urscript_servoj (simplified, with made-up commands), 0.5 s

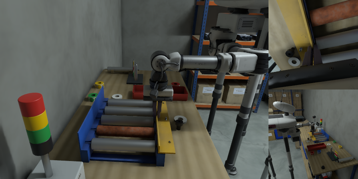R joints -89 94 89 93 86 91 92, 644 364 86, 0 0 -100, 99 -11 0, 5. Torso joints 647. Base. Camera 773 1018 500, -5 -91 -42, -100 5 1
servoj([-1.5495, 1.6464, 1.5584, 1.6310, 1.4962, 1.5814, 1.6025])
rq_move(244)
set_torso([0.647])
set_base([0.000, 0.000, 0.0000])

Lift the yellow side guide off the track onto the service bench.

servoj([-1.5684, 1.6896, 1.5175, 1.5294, 1.4555, 1.6304, 1.7091])
rq_move(255)
